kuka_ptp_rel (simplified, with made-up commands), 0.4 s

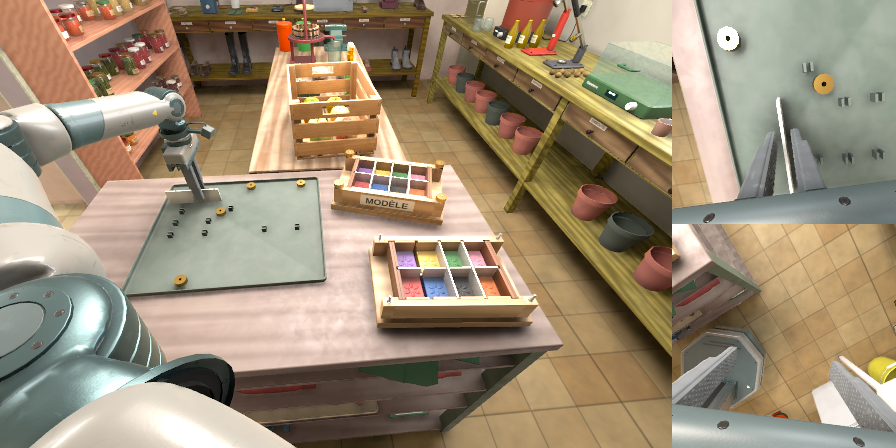R joints 101 73 -89 130 -80 97 -123, 432 -378 1032, 0 0 -100, 0 -100 0, 128. L joints 85 85 -96 74 -87 79 -61, 458 759 879, -1 0 -100, -77 -64 1, 20. Torso joints 698. Base. Head 34 45. Camera 121 47 1426, 59 40 -71, 56 -83 0

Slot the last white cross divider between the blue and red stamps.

L: PTP_REL {A1 -0.11, A2 0.15, A3 0.00, A4 0.43, A5 -0.20, A6 -0.44, A7 0.34}
L: GRIP(0.0)
